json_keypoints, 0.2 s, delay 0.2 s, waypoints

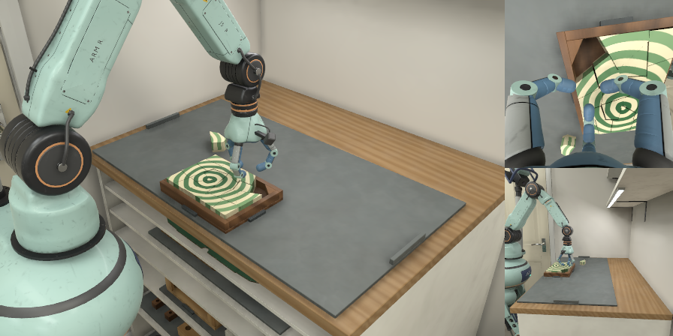R 417 -34 946, -4 -6 -100, -81 59 0, 41, tips 0 -29 132, 23 13 132, -25 15 132. Base. Camera -273 -810 1592, 57 63 -52, 73 -68 -3
{"arm": {"points": [422.5, -26.7, 1065.9, 441.7, -51.9, 946.3, 392.6, -16.1, 946.3], "thumb": [0.0, -29.2, 132.3], "index": [23.3, 13.3, 132.1], "middle": [-25.1, 14.7, 132.4]}, "base": [0.0, 0.0, 0.000]}

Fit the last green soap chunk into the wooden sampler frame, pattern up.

{"arm": {"points": [427.9, -13.9, 1079.4, 448.6, -40.1, 959.7, 396.3, -2.2, 959.8], "thumb": [0.0, -29.8, 132.2], "index": [26.1, 15.0, 132.1], "middle": [-26.2, 15.2, 132.4]}, "base": [0.0, 0.5, 0.000]}
